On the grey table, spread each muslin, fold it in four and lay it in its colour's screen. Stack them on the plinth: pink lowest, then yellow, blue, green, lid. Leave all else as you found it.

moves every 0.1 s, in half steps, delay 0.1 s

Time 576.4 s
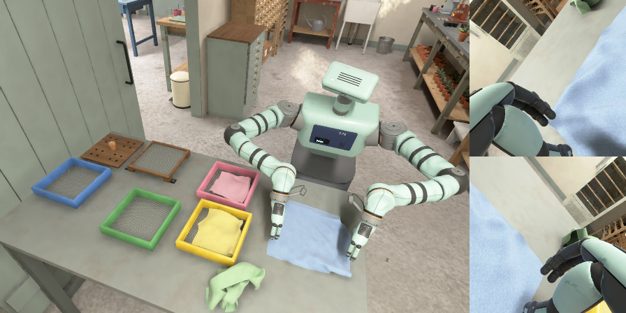C539 R547701395500600500472500404037t513514604i518564605m503564605e511658480 L608699376500600500550500587035t513484604i518438606m503437605e692653416

R493512477 L490520477497488500500
R498522490 L498526490497494500500
R500526500 L501528498
R502522501 L502524501
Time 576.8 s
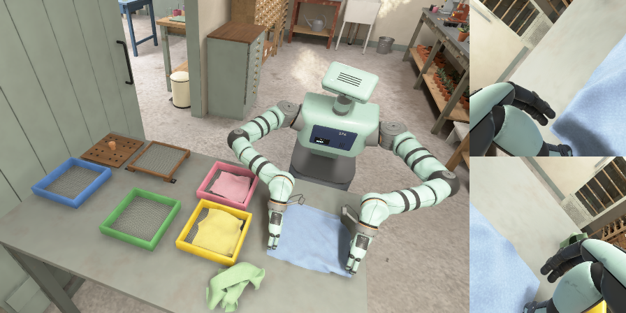C539 R545705388500600499472499404037t513514604i518564605m503564605e515661477 L605705369500600499540501592037t513485604i518436606m503436605e686656415

R502514501500500500500 L500514503
R500508503 L500506503
hold
hold
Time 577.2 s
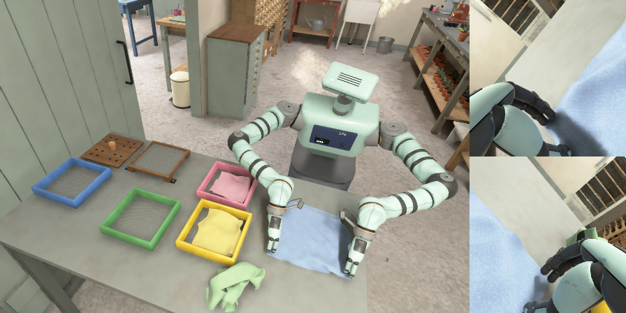C539 R545709388500600499472499404037t513514604i518564605m503564605e515663477 L605709369500600499540501592037t513485604i518436606m503436605e686657415

hold
hold
hold
L503494503
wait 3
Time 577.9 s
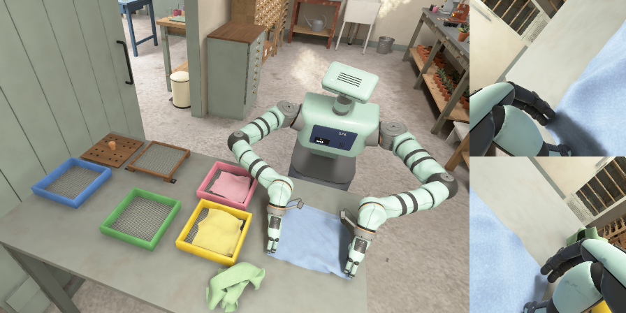C539 R545709388500600499472499404037t513514604i518564605m503564605e515663477 L606708369500600499540501592037t513485604i518436606m503436605e686657415

R503498503 L500500503
R503502503 L500504503
R503504503 L502506501
R503506503 L502506501
R502504501 L500504503
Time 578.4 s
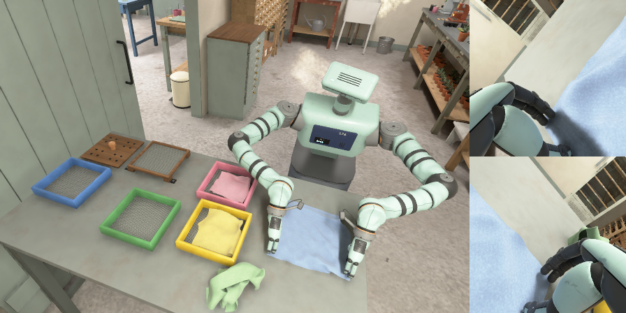C539 R545710388500600499472499404037t513514604i518564605m503564605e515663477 L606710369500600499540501592037t513485604i518436606m503436605e686658415

R502502501 L500502503
hold
Li500499500
hold
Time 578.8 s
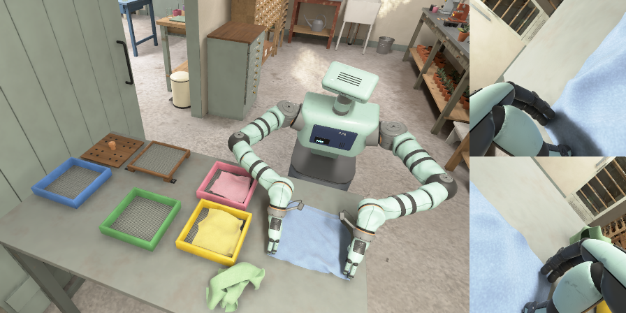C539 R546710388500600499472499404037t513514604i518564605m503564605e515664477 L606710369500600499540501592037t513485604i518436605m503436605e686658415

hold
R500500503t500506500i500495500m500495500 L502502501t500495500i500505500m500506500
R500502503t500511500i500490500 L502504501t500490500m500511500
Rt500510500m500495500 Li500505500m500508500
R500504500t500504500i500496500m500495500 Lt500496500i500506500m500505500
Rt500504500i500497500m500495500 L500506500t500496500i500506500m500503500
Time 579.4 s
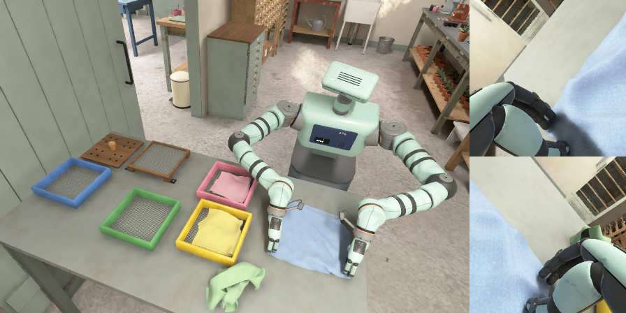C539 R546710388500600499472499404022t512522605i518555605m503559605e515664477 L606710369499600499540501592023t513478604i518440606m503444605e686659415

Rt501503499m500499499 Li500506500
Rt501509498i500494499m500498499 Lt500495499i500503499m500502499
Rt502514496i500491497m500497498 Lt501490497i500507498m500504498
Lt501486496i500509497m500505498
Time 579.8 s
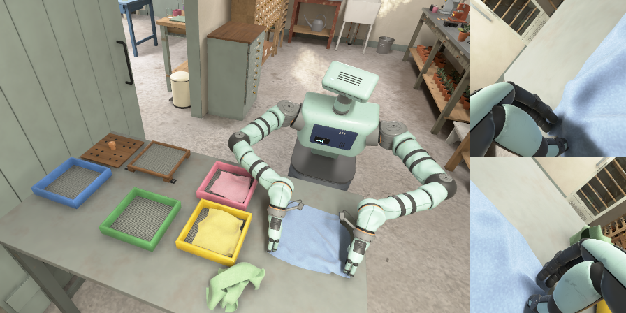C539 R546711388500600499472499404015t513526604i518552605m503556605e515664476 L605710369499600499540502592017t513475604i518445605m503447605e686659415

Rm500497499
Rt500504499
Lt500498499m500501500
Rt500504499i499498500m500498501 Lt500501501i500500501m500500501
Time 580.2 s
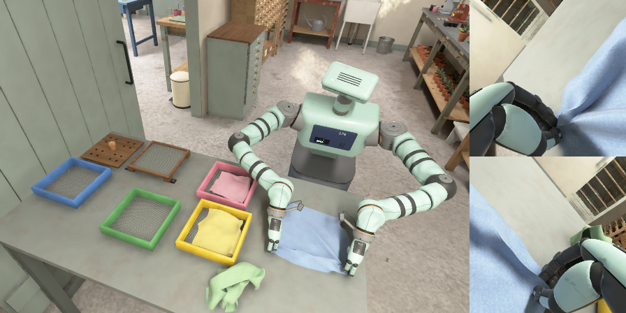C539 R546711388500600499472499404003t514534602i518547603m503553603e515664476 L605711369499600499540501592000t514464601i518452603m504451603e686659415

Lt500502501
Rt500504499i499497500 Lt500497500i500502500m500502500
Rt500505499i500496499m500498500 Lt500495498i500504499m500503499
Ri500495499m500497500
Rt500506498 Lt500495498m500503500
Li499504499
Rt500507498i500494498m501497499 Lm500501500
Li499505499m500501500
Lt501495499
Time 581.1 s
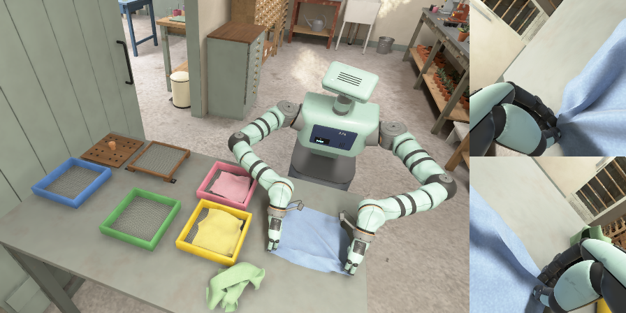C539 R546711388500600499472499404001t514534603i517546604m504550604e515664477 L605711369499600499540501592000t513464601i517452604m504455603e686659415

hold
Rm500497499 Lm500501500
Rt500507497 Lt501494498i500506498
R502496501i500493498 L500498503m500502500
R502488501 L500490503
R502478501 L500480503t501494498
R500470503501500498500t500507497 L502472504501500498500t501493498
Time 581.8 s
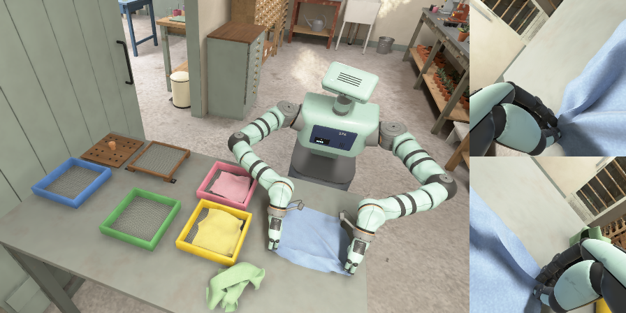C539 R546710388500600499472499404000t514535602i518546605m504547603e515664476 L605710369500600499540501592000t513463602i518453604m503457604e686658415

R500468503 L502468504503500500500
R500468503 L503468503i500507498m500501499
R500462500499498502500t501507498 L500462500497500500500t501493497
R500452497496496502500 L497452497494502501500m500502499
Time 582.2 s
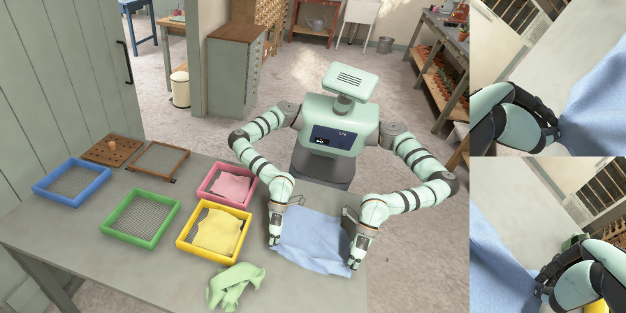C539 R545703388500600499472499404000t513536602i518546605m504547603e515661476 L606703369500600500540500592000t513463602i518452605m503457604e686655416

R498448496495496503500 L497448495493504502500
R500446497492498504500i499493497m500499500 L498446493493504502500
R500446497493498502500t501507497i499492497 L499446494493504502500i499507497
R498446496493498502500 L498446496493504502500
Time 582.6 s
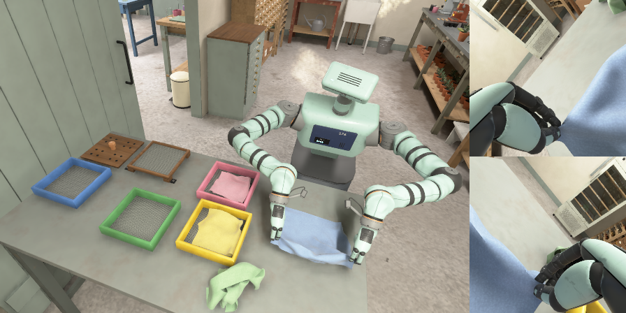C539 R545692387498600495474494404000t513536602i518546605m504546603e515656477 L605692367499600495542505590000t513462602i518453605m503458603e686651416

R498446496492498504500 L497444495493504502500
R498446496492496504500 L497446495493504502500e495478503
R498444496493496502500 L497446495490504502500
R498446496493498502500 L497448495492504504500
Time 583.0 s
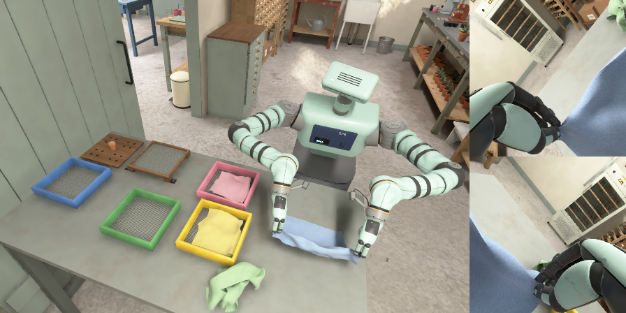C539 R544681385496599489477489403000t513536602i518546605m504546603e515652477 L604681365497599490545511589000t513462602i518453605m503458603e687646416

R498450496492498504500 L498450493492502504500
R498452493492498504500 L498452490490502502500
R498452490489498504500 L496452489490502502500
R496452492489496504500 L495452491490502502500
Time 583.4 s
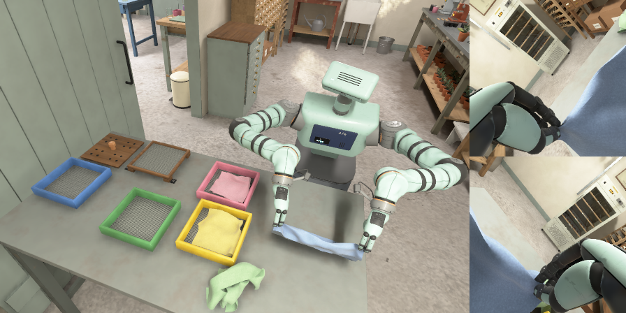C539 R543669382494598482479481404000t513536602i518546605m504546603e516647477 L603669363494598482547519587000t513462602i518453605m503458603e686641417

R496450492492496504500e508482496 L495450491490504502500
R496450492492498504500 L495450491490504502500
R496452492491498505500 L498452490490502502500
R496452492489498504500 L498452490490502502500
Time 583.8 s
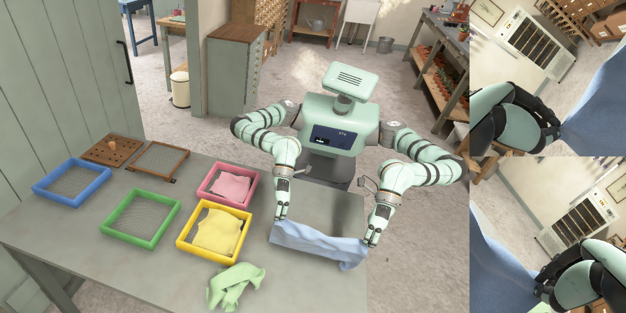C539 R542660380491597476481475405000t513536602i518546605m504546603e517643477 L601660360492597477548524584000t513462602i518453605m503458603e685639418

R496452492489498504500 L496452489490502502500
R496452492492498504500 L495452491489502504500
R498452493492496504500 L496450492489502504500
R499452492491496505500 L498454490490502502500
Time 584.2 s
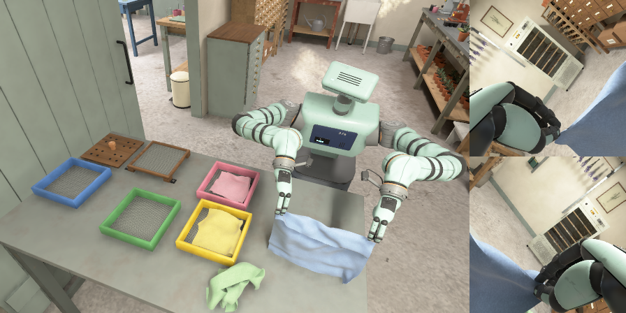C539 R541648377489594469485468407000t513536602i518546605m504546603e518640476 L600648357489594469549532581000t513461602i518455604m503458603e682636418

R498462493492498504500 L498464493492502501500
R498474496494500501500 L498474496494502501500t500506503i500498501m500499502
L500486500t500503503i500501502m500500502
R500494503 Li500501501
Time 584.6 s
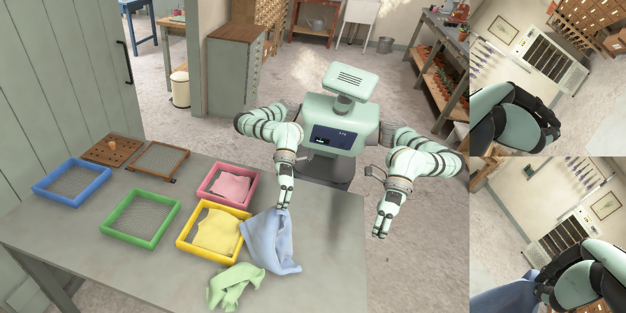C539 R541643376488593465486464408000t513536602i518546605m504546603e520638475 L600643355488593465550536579000t513464603i518453605m503457605e681634419

Lt500499501i500504500
Lt500497499m500502499
Lt501492497i499507498m500503499
L500496503t501493498i499505498
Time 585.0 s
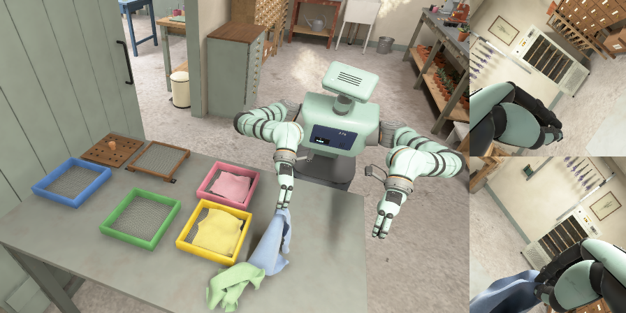C539 R541643376488593465486464408000t513536602i518546605m504546603e520638475 L600643355488593465550536579000t513464604i518455606m503458605e681634419

Lt500497499i499503499m500501500
hold
Li500503499
hold
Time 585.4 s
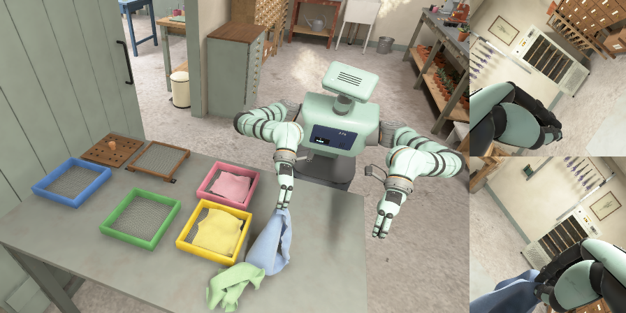C539 R541643376488593465486464408000t513536602i518546605m504546603e520638475 L600643355488593465550536579000t512464604i517456606m503459605e681634419

hold
hold
hold
L501508508501510498500t500499499i500501499m500499499
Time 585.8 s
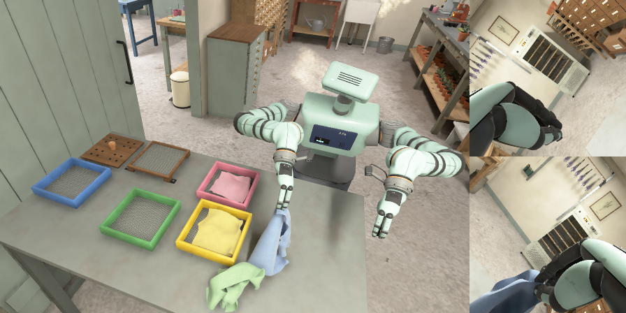C539 R541643376488593465486464408000t513536602i518546605m504546603e520638475 L600643355488593465550536579000t512464604i518456606m503459605e681634419

L498522512503520497500t500508501i500493501m500492501
L497534516504528498500t500518501i500486501m500483501
L496542517505534497500t501518500i500484500m500480500
L496544517505538497500t500515499i500486499m500486499
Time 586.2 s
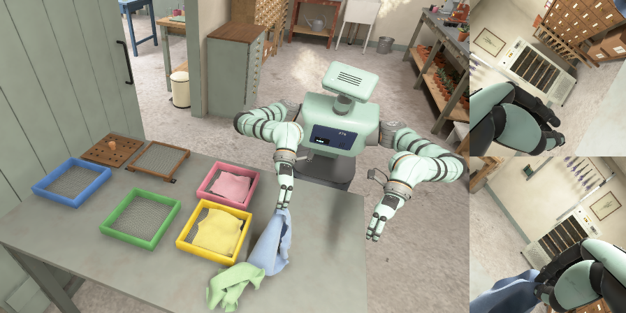C539 R541643376488593465486464408000t513536602i518546605m504546603e520638475 L599649358485594470563533570013t512473605i518448606m503448606e684638418

L495546519505538497500m500491499
L495546522505538497500t500505500
L494546521505538497500
L495546519507538495500
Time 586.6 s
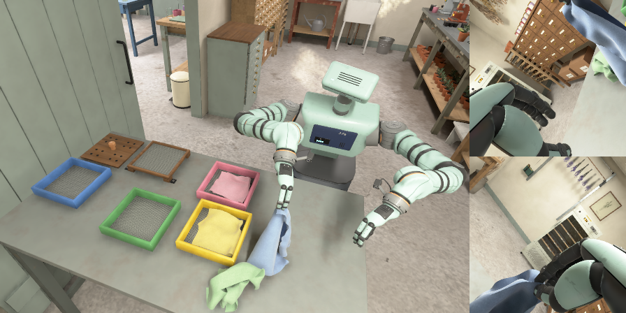C539 R541643376488593465486464408000t513536602i518546605m504546603e520638475 L597660361480596478582529550035t513484604i518437605m503436605e687645417

L495546519507538495500
L495546519505538497500
L495544519504536495500
L495534516504528495500
